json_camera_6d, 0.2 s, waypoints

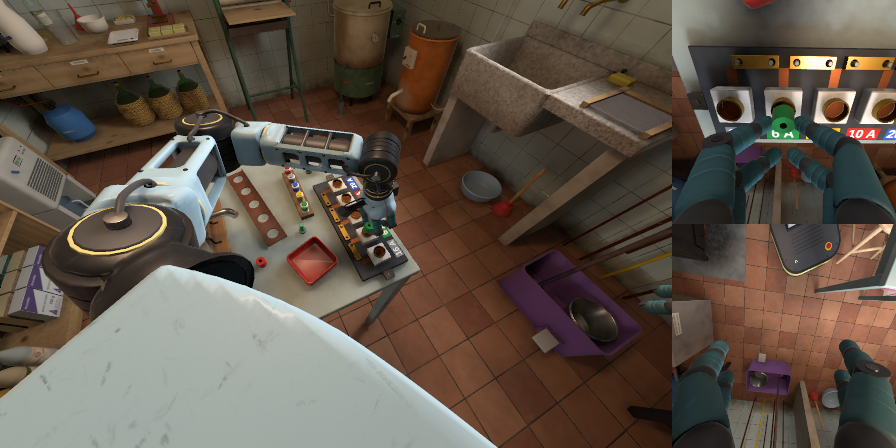R 455 142 257, 0 54 84, -54 -70 46, 112, tips 19 -66 131, 19 66 131, -19 66 131, -19 -66 131. L 102 -5 576, 12 49 86, -42 -77 49, 18, tips 19 17 131, 19 -18 131, -19 -10 128, -19 11 128. Base. Head 35 57. Camera 548, 0 -54 -84
{"right": {"position": [0.455, 0.142, 0.257], "rotation": [-0.840, 0.457, -0.294, -0.543, -0.704, 0.458], "gripper": 0.112, "thumb": [0.019, -0.066, 0.131], "index": [0.019, 0.066, 0.131], "middle": [-0.019, 0.066, 0.131], "ring": [-0.019, -0.066, 0.131]}, "left": {"position": [0.102, -0.005, 0.576], "rotation": [-0.900, 0.421, -0.111, -0.418, -0.765, 0.490], "gripper": 0.018, "thumb": [0.019, 0.017, 0.131], "index": [0.019, -0.018, 0.131], "middle": [-0.019, -0.010, 0.128], "ring": [-0.019, 0.011, 0.128]}, "base": [0.000, 0.000, 0.000], "head": [0.610, 0.995]}

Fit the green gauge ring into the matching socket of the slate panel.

{"right": {"position": [0.455, 0.142, 0.257], "rotation": [-0.840, 0.457, -0.294, -0.543, -0.704, 0.458], "gripper": 0.112, "thumb": [0.019, -0.066, 0.131], "index": [0.019, 0.066, 0.131], "middle": [-0.019, 0.066, 0.131], "ring": [-0.019, -0.066, 0.131]}, "left": {"position": [0.103, -0.004, 0.578], "rotation": [-0.900, 0.421, -0.111, -0.418, -0.765, 0.490], "gripper": 0.003, "thumb": [0.019, 0.011, 0.129], "index": [0.019, -0.008, 0.128], "middle": [-0.019, -0.009, 0.128], "ring": [-0.019, 0.011, 0.128]}, "base": [0.000, 0.000, 0.000], "head": [0.610, 0.995]}
